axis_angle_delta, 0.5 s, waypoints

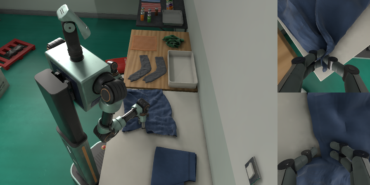R 315 -208 23, 0 0 -100, 58 82 0, 28, tips 0 -23 145, 12 22 146, -12 21 146. L 448 153 31, 4 -36 -93, -100 -1 -4, 0, tips 0 6 145, 12 -5 148, -12 -7 144. Base. Camera -333 -776 1336, 49 46 -74, 69 -72 1

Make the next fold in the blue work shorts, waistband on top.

right position: 0.0 0.0 -0.4; gripper: 2.8; thumb: 0.0 0.0 0.0; index: 0.0 0.0 0.0; middle: 0.0 0.1 0.0
left position: 0.0 0.0 0.0; thumb: 0.0 -2.9 -1.9; index: 0.0 2.7 -1.7; middle: 0.0 1.6 -0.9
base: 0.0 0.0 0.0
